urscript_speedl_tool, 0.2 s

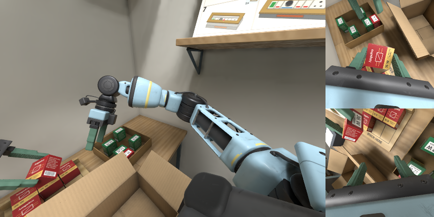R -243 283 299, -26 86 -45, -16 42 89, 71. L -349 282 197, 58 70 41, 34 26 -91, 62. Base. Camera 466, 0 44 90, 100 0 0

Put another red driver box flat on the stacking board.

speedl(in_tool([-0.078, 0.062, 0.014, -0.44, -0.15, 0.55]), a=5) # right
rq_move(90) # right
speedl(in_tool([-0.044, 0.010, 0.041, 0.11, -0.42, -0.57]), a=5) # left
rq_move(134) # left
set_base([0.000, 0.000, 0.00])
